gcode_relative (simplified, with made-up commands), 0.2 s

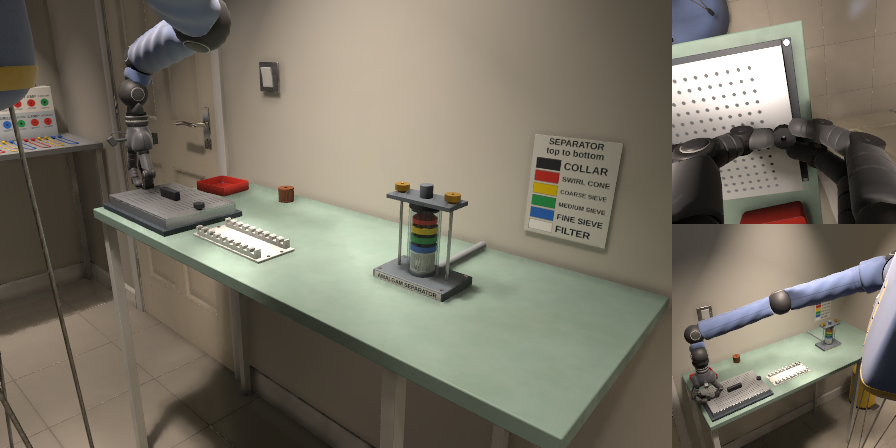R 876 83 895, 0 0 -100, 76 65 0, 13, tips 0 -22 158, 15 15 160, -15 14 160. Base. Camera -481 -652 1267, 94 12 -32, 13 -99 0

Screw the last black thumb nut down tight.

G91 G1 X0.0 Y0.0 Z0.0 A0.1 B0.1 C-19.9 S0.3
